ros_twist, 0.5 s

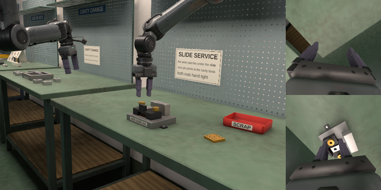R 248 -248 112, -1 0 -100, 54 -84 -1, 36. L 426 164 180, 11 -14 -98, -99 -6 -10, 94. Base. Camera -834 -458 336, 96 19 -20, 20 -98 2

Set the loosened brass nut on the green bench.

right_twist: {linear: {x: -0.022, y: 0.008, z: -0.015}, angular: {x: -0.01, y: -0.01, z: -1.91}}
right_gripper: {position: 0.036}
left_twist: {linear: {x: 0.000, y: 0.000, z: 0.000}, angular: {x: 0.00, y: 0.00, z: 0.00}}
left_gripper: {position: 0.094}
cmd_vel: {linear: {x: 0.000, y: 0.000}, angular: {z: 0.000}}
